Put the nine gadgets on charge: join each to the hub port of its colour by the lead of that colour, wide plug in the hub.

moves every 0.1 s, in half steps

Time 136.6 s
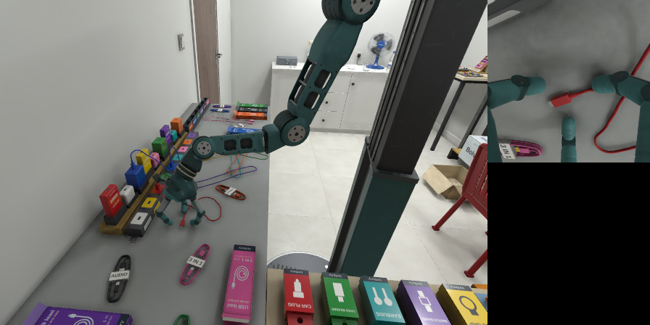C531 R453640397493599490582511556059t500462643i533519644m468519643e535575425

R504486504
R504472504i509505502
R502460504i502501499
R502470502i492495495
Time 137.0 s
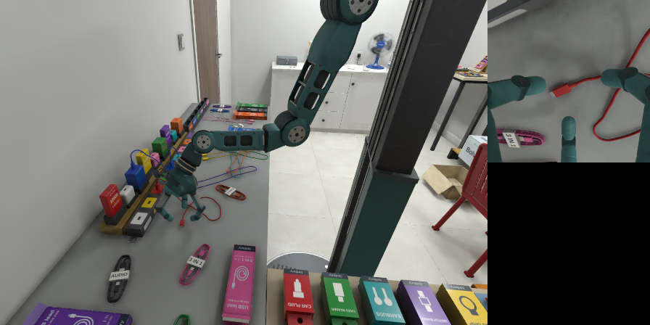C531 R454635397494599489582511556066t500463644i543525648m468519643e536576426

Ri490494495
hold
R498500500
R498498500500498500500t500501499i498499499
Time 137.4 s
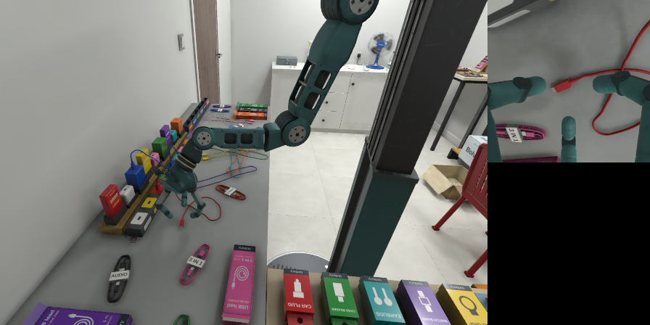C531 R454633397495599489582511556059t500463643i533519643m468519643e536576426

R498494500500482496500t500501501i496497499m504498499
R498490500500464492500t500500499i497498497m502499497
R498486502493444490500t500504495i496497494m504498494
R498486502488430493500t500507493i495497494m505497495
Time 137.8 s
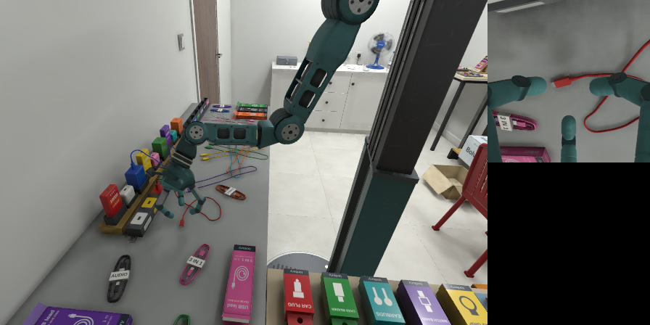C531 R454632397502599487568508573053t500464642i529517640m471517640e530573426

R496486502480424499500t500511494i491495496m509495496
R496486502472424508500i491495499m509495499
R496486504465430518500t500506499i490494499m510494499
R496488502457438522500t500504500i495497500m505497500
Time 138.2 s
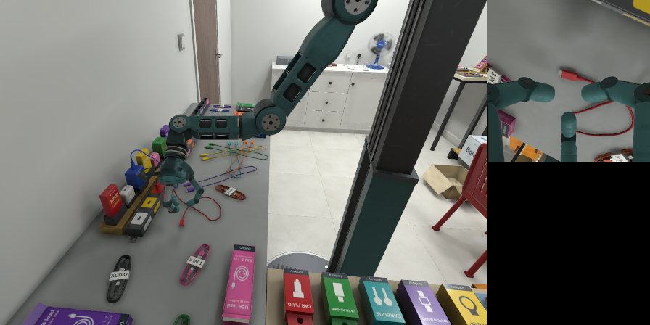C531 R453629397507596472521526594031t500475636i520512637m480512637e518568430

R496490500461456522500t500504500i496498500m504498500
R496490498467472520500t500504500i498499500m502499500
R498496498481486513500t500503500
R500498500t500501500
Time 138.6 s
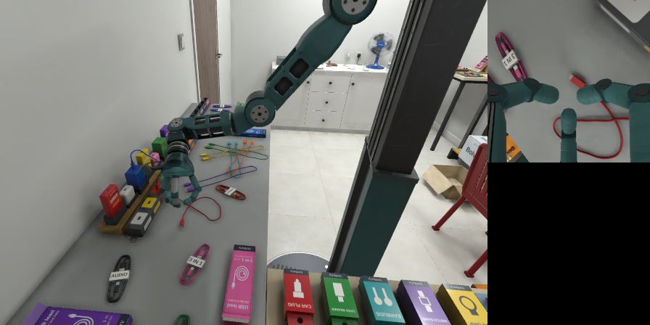C531 R453627396503588452494548588022t500479636i516509637m484509637e512564435

Rt500501499i496498498m504498498
Rt500502500i499500500m501500500
Rt500502500i498499499m502499499
Ri501501501m499501501
R500502500
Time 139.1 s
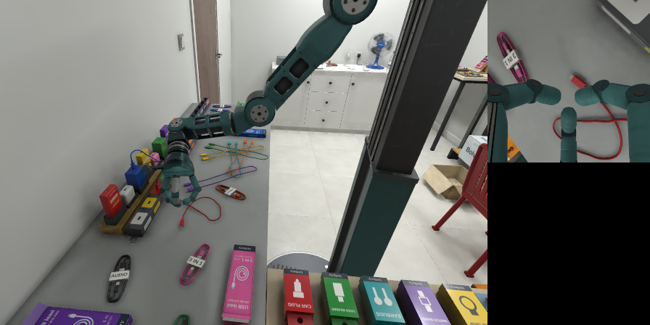C531 R453626397503588452494548587018t500481636i514508636m486508636e512564435

hold
hold
R500500502
hold
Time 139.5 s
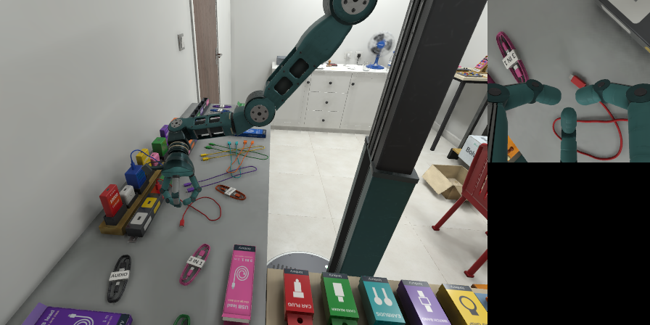C531 R453627397503588452494548588019t500481636i515509636m485509636e512564435

hold
R500504500
R500518500e498516500
R500532500e498534500
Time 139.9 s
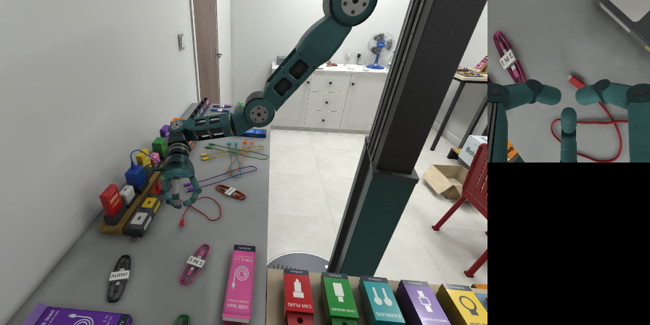C531 R453629397503588452494548588019t500481636i515509636m485509636e512564435

R500538500e500544500
R500530500e500534500
R500516500e500518500
hold
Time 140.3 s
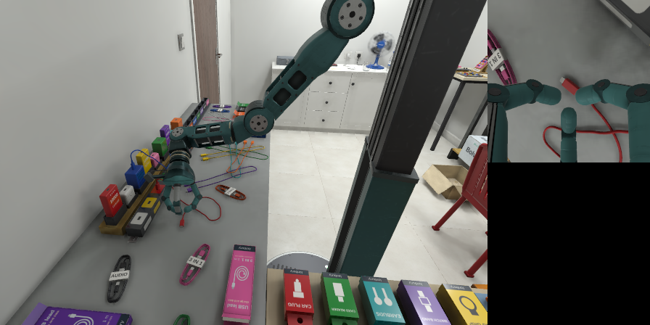C531 R453634397503588452494548587019t500481636i515509636m485509636e512571435

hold
R502512498502498500500
R502526498
R502530498
